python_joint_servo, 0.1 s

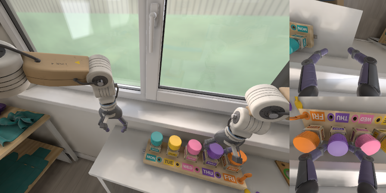R joints 102 43 -113 115 -71 -8 82, 385 -298 141, 16 -3 -99, 20 98 0, 52, tips 0 -34 146, 0 34 146. L joints 107 12 -114 83 -71 18 71, 435 156 183, 0 0 -100, 0 100 0, 54, tips 0 35 146, 0 -35 147. Torso joints 515. Base. Camera 107 3 638, 79 4 -61, 5 -100 0
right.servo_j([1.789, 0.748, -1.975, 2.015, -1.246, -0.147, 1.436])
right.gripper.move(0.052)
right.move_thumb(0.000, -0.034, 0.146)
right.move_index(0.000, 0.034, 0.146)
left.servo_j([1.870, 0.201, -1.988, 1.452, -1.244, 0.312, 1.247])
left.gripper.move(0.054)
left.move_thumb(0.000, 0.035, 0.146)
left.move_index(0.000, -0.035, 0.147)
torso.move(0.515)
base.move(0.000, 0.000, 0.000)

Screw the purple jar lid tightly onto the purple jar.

right.servo_j([1.807, 0.648, -2.026, 1.963, -1.272, -0.113, 1.961])
right.gripper.move(0.037)
right.move_thumb(0.000, -0.024, 0.144)
right.move_index(0.000, 0.018, 0.143)
left.servo_j([1.864, 0.200, -1.991, 1.450, -1.240, 0.308, 1.247])
left.gripper.move(0.053)
left.move_index(0.000, -0.035, 0.146)
torso.move(0.518)
